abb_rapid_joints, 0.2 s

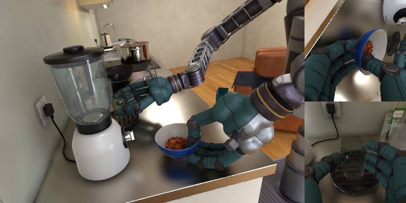R joints 56 108 60 99 -24 -60 1, 917 -146 78, 96 -7 -26, -7 -100 0, 72, tips 0 -56 232, 37 41 234, 0 44 235, -37 44 235. L joints 24 53 0 114 114 24 -7, 708 188 45, 49 -47 -74, 50 -54 68, 0, tips 0 13 230, 37 -6 233, 0 -14 234, -37 -8 234. Torso joints 305. Camera 895 624 434, -14 -90 -42, -97 20 -11
T_ROB_R: MoveAbsJ [55.8,107.9,60.2,99.2,-24.0,-59.9,1.2], vmax, fine, tool0;
T_ROB_R: g_MoveTo 72.0;
T_ROB_R: Set_thumb [0.0,-56.2,231.7];
T_ROB_R: Set_index [36.8,40.6,234.3];
T_ROB_R: Set_middle [0.0,44.1,234.9];
T_ROB_R: Set_ring [-36.8,44.0,234.8];
T_ROB_L: MoveAbsJ [24.2,53.0,0.1,113.6,113.5,24.1,-6.7], vmax, fine, tool0;
T_ROB_L: g_MoveTo 0.0;
T_ROB_L: Set_thumb [0.0,13.3,230.3];
T_ROB_L: Set_index [36.8,-5.9,233.1];
T_ROB_L: Set_middle [0.0,-13.8,233.8];
T_ROB_L: Set_ring [-36.8,-7.5,233.6];
Set_torso [305.0];

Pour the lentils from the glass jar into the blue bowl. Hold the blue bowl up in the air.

T_ROB_R: MoveAbsJ [55.9,107.9,60.2,99.2,-24.1,-59.8,1.3], vmax, fine, tool0;
T_ROB_R: g_MoveTo 102.7;
T_ROB_R: Set_thumb [0.0,-72.2,231.7];
T_ROB_R: Set_index [36.9,62.6,234.3];
T_ROB_R: Set_middle [0.0,63.1,234.9];
T_ROB_R: Set_ring [-36.9,63.0,234.8];
T_ROB_L: MoveAbsJ [24.3,53.4,0.0,113.4,113.4,24.1,-6.7], vmax, fine, tool0;
T_ROB_L: Set_thumb [0.0,-1.5,222.9];
T_ROB_L: Set_index [36.9,-3.9,232.8];
T_ROB_L: Set_middle [0.0,8.0,223.1];
T_ROB_L: Set_ring [-36.9,-6.0,232.9];
